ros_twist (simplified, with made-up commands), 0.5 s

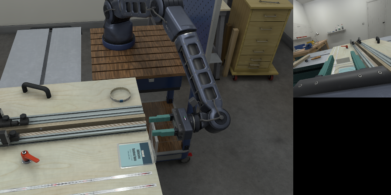R 99 825 162, 100 -1 1, -1 -100 0, 53. Camera 258 1503 888, -14 -74 -65, -99 16 3

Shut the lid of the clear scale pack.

twist: {linear: {x: 0.014, y: 0.000, z: 0.004}, angular: {x: 0.00, y: 0.10, z: 0.00}}
gripper: {position: 0.037}
